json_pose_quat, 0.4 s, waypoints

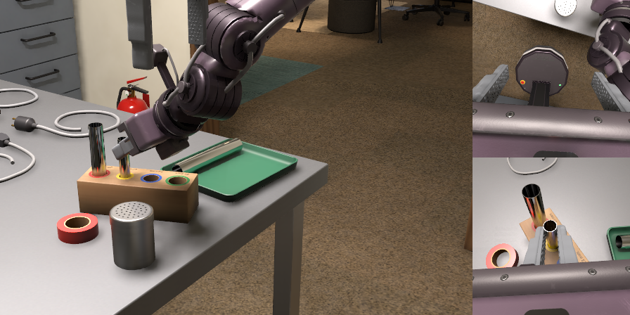R 683 -201 102, 78 -21 -59, -26 -97 0, 15. L 510 -48 311, 0 0 -100, 0 -100 0, 110. Camera 154 575 482, 38 -84 -39, -91 -41 0
{"right": {"position": [0.683, -0.201, 0.102], "rotation": [0.060, 0.884, -0.114, 0.450], "gripper": 0.015}, "left": {"position": [0.510, -0.048, 0.311], "rotation": [0.001, -1.000, 0.000, 0.001], "gripper": 0.110}}

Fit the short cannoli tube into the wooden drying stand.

{"right": {"position": [0.683, -0.201, 0.092], "rotation": [0.060, 0.884, -0.114, 0.449], "gripper": 0.000}, "left": {"position": [0.510, -0.048, 0.312], "rotation": [0.000, -1.000, 0.000, 0.000]}}
